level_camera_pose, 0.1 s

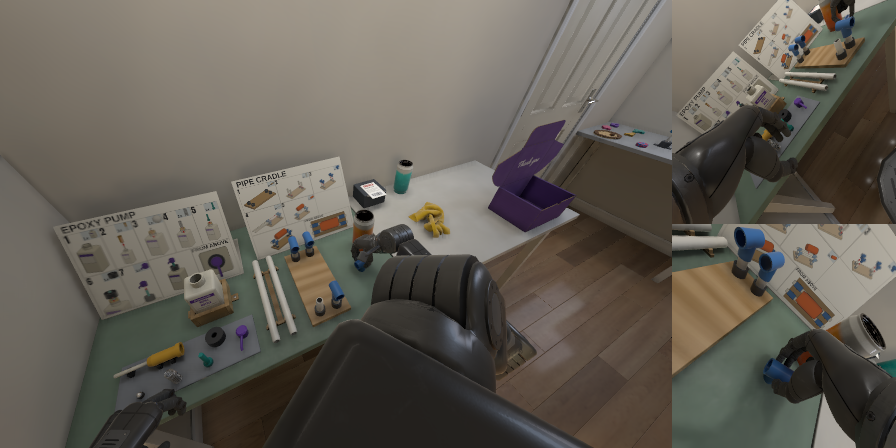R 91 659 528, -1 100 0, -58 -1 82, 25, tips 15 27 124, 24 67 125, 6 67 125, -10 40 66, -21 39 59. L -305 566 67, 0 98 17, -1 17 -98, 35, tips 15 -22 124, 24 -72 126, 6 -72 125, -10 -40 66, -21 -39 59. Base. Head -59 42. Camera 705, 0 67 74, 100 0 0
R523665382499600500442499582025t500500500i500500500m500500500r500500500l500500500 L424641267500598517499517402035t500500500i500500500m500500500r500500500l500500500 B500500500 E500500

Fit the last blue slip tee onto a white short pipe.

R523665382499600500442499582007t505537484i497482494m499483493r500500497l501500497 L424641267500599517499517401035t500501500r500500499l500500499
